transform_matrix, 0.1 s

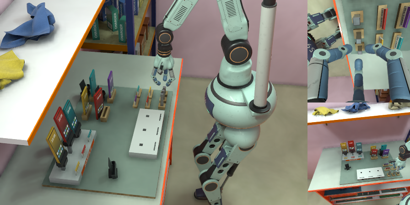R 300 -20 121, 0 0 -100, 66 -75 0, 30, tips 0 -23 146, 20 11 146, -20 11 146. Base. Camera 514 1472 1231, -9 -77 -63, -99 11 0
matrix: 0.753 0.658 -0.004 0.300 0.658 -0.753 -0.001 -0.020 -0.004 -0.002 -1.000 0.121; gripper: 0.030; thumb: 0.000 -0.023 0.146; index: 0.020 0.011 0.146; middle: -0.020 0.011 0.146
base: 0.000 0.000 0.000

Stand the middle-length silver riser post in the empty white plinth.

matrix: 0.753 0.658 -0.004 0.301 0.658 -0.753 -0.002 -0.019 -0.004 -0.001 -1.000 0.114; index: 0.020 0.012 0.147; middle: -0.020 0.012 0.147
